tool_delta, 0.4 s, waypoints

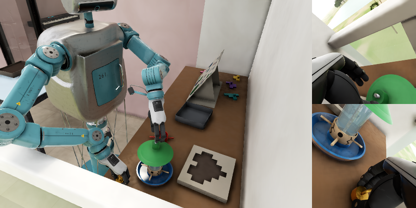R -132 739 547, 0 100 0, 85 0 -53, 23, tips 15 29 124, 24 66 125, 6 67 125. L 13 531 599, -1 100 0, -31 0 95, 44, tips 15 -17 124, 21 -76 126, 4 -77 125. Base. Camera 757, 1 55 84, 100 -3 0

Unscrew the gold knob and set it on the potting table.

R500500501500500500504t500498500i500502500m500503500 L500500500500500500501t500500500i500500500m500500500 B500500500
